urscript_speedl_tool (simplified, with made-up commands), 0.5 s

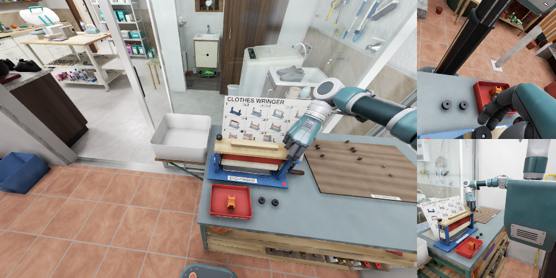R 314 422 332, -2 100 1, -69 0 -73, 29, tips 15 25 125, 24 68 125, 7 69 125, -10 40 66, -21 39 59. Base. Camera 621, 0 72 69, 100 0 0

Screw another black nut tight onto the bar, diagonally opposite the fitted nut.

speedl(in_tool([0.000, 0.001, 0.000, -0.01, 0.00, -1.93]), a=5)
rq_move(180)
set_thumb([0.000, 0.000, 0.000])
set_index([0.000, 0.000, 0.000])
set_middle([0.000, 0.000, 0.000])
set_ring([0.000, 0.000, 0.000])
set_little([0.000, 0.000, 0.000])
set_base([0.000, 0.000, 0.000])
